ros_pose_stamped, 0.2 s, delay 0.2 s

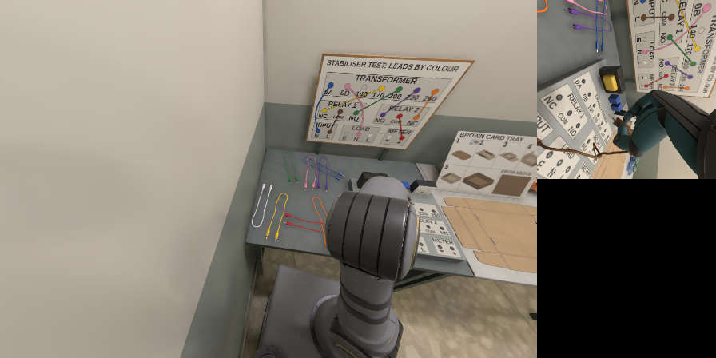R 461 -159 227, 3 -61 -79, 100 6 0, 2, tips 15 27 91, 15 47 92, 5 37 53. Base. Camera 14 179 765, 62 17 -77, 26 -97 0
pose: {position: {x: 0.4606, y: -0.1587, z: 0.2266}, orientation: {x: 0.648, y: 0.688, z: -0.224, w: 0.236}}
gripper: {position: 0.0024}
thumb: {thumb_x: 0.0151, thumb_y: 0.0271, thumb_z: 0.0908}
index: {index_x: 0.0154, index_y: 0.0469, index_z: 0.0922}
middle: {middle_x: 0.0051, middle_y: 0.0374, middle_z: 0.0534}
base: {forward: 0.0000, left: 0.0000, turn_left: 0.000}

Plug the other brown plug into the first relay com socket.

pose: {position: {x: 0.4834, y: -0.1885, z: 0.1693}, orientation: {x: 0.657, y: 0.627, z: -0.303, w: 0.287}}
gripper: {position: 0.0000}
thumb: {thumb_x: 0.0163, thumb_y: 0.0393, thumb_z: 0.0837}
index: {index_x: 0.0180, index_y: 0.0352, index_z: 0.0852}
middle: {middle_x: 0.0051, middle_y: 0.0375, middle_z: 0.0534}
base: {forward: -0.0001, left: 0.0001, turn_left: 0.000}
